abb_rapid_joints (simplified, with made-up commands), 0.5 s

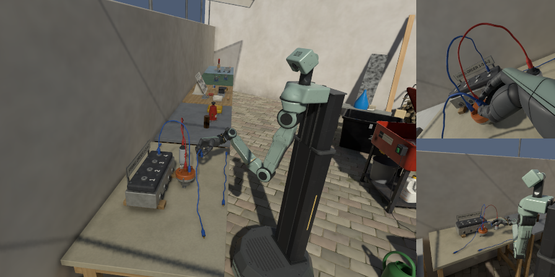R joints 52 6 124 65 -85 27, 534 -174 176, 52 76 -39, 84 -54 7, 10, tips 19 39 149, 31 68 150, 8 68 150, -13 52 67. Torso joints 593. Base. Camera 887 1122 870, -26 -88 -40, -96 27 4
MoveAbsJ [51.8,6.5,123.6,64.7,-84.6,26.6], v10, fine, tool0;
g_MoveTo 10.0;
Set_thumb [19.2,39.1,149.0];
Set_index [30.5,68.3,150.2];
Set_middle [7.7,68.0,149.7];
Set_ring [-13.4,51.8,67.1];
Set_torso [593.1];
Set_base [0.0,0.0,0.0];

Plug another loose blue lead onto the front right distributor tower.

MoveAbsJ [43.0,3.0,113.9,72.7,-63.1,28.2], v150, fine, tool0;
g_MoveTo 0.3;
Set_thumb [21.3,60.2,142.1];
Set_index [28.5,57.4,146.1];
Set_middle [7.2,59.0,145.5];
Set_ring [-13.4,51.0,67.5];
